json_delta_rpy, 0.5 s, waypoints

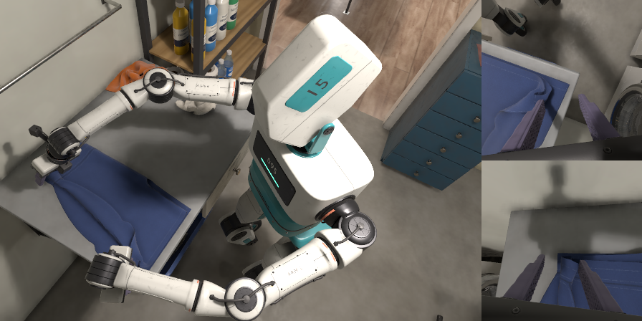R 723 -376 212, 39 -27 -88, -84 -49 -22, 63. L 585 42 213, -8 -17 -98, 45 87 -18, 63. Base. Camera 505 339 1201, -33 -45 -83, -89 44 12

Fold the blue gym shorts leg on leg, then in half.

{"right": {"position": {"x": 13.3, "y": 13.5, "z": 5.6}, "rotation": {"roll": -1.4, "pitch": 1.8, "yaw": 0.5}, "grip": 0.51}, "left": {"position": {"x": 15.3, "y": 11.8, "z": 5.7}, "rotation": {"roll": 2.5, "pitch": -1.2, "yaw": -1.1}, "grip": 0.51}, "base": {"forward": 0.1, "left": 0.0, "turn_left": 0.0}}
